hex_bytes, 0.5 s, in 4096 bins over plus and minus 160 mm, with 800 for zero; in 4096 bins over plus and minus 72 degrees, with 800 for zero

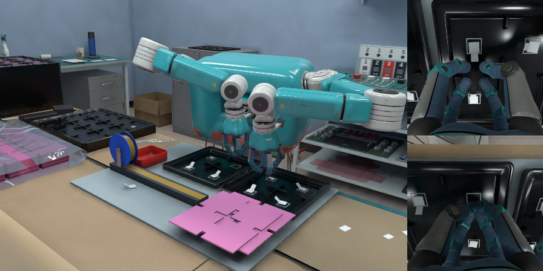R 114 413 1089, 9 99 10, 10 10 -99, 0, tips 0 -5 124, 8 0 125, 0 7 124, -8 0 124. L 188 411 969, 15 98 16, 98 -16 7, 22, tips 0 18 123, 18 0 123, 0 -17 123, -18 0 123. Base. Camera 1219, 1 31 95, 100 -2 0

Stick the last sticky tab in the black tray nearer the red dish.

7C47F45857FC7DD802987800626820A1B8008268009E982861D800827800800800800800800D3B800800800800800800800800800800800800800800800
